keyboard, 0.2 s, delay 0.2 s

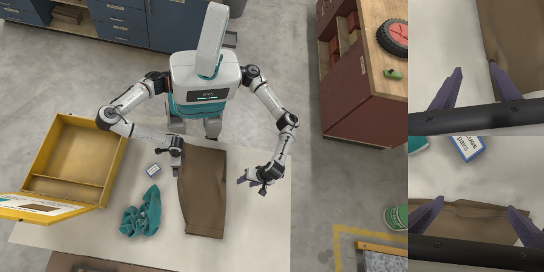R -11 1280 423, 0 100 0, -1 0 100, 128. L 331 1170 294, -20 98 3, -97 -21 15, 58. Base. Camera 1330, 10 90 41, 99 -11 0

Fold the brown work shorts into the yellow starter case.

R> r11 s9 e1
